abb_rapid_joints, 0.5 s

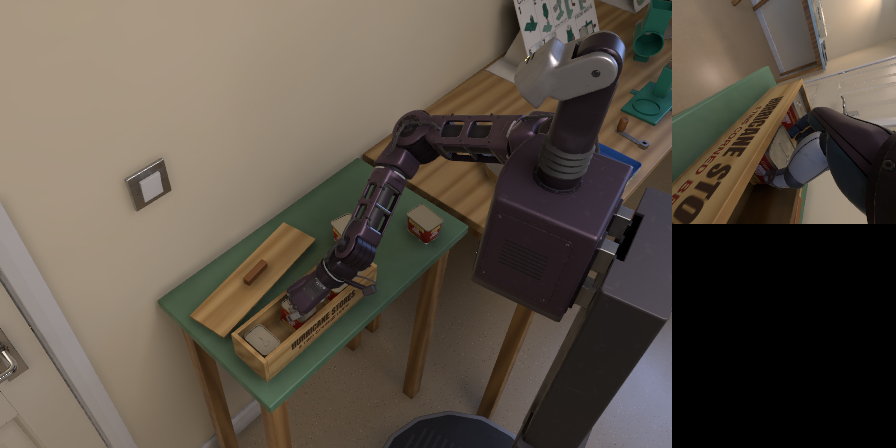R joints 68 11 -117 94 12 -40 40, 440 113 943, 44 -8 -90, 17 98 0, 28, tips 12 11 105, 12 66 105, 5 38 53, -8 36 47, -18 35 43. Torso joints 858. Base. Camera -37 709 2039, 37 -57 -74, -84 -55 0
MoveAbsJ [68.1,11.0,-117.5,94.1,12.4,-40.4,39.7], vmax, fine, tool0;
g_MoveTo 28.4;
Set_thumb [11.5,10.9,104.6];
Set_index [11.6,66.2,105.1];
Set_middle [5.2,37.6,52.8];
Set_ring [-8.5,35.8,46.7];
Set_little [-18.2,34.7,42.7];
Set_torso [858.0];
Set_base [0.0,0.0,0.0];

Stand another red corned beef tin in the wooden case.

MoveAbsJ [67.3,11.0,-117.5,93.2,11.8,-39.8,39.6], vmax, fine, tool0;
g_MoveTo 13.4;
Set_thumb [11.4,22.9,103.6];
Set_index [13.6,55.2,104.1];
Set_middle [5.2,37.1,53.2];
Set_ring [-8.6,35.6,46.8];
Set_little [-17.9,34.7,42.8];
Set_base [-0.1,-0.1,0.0];
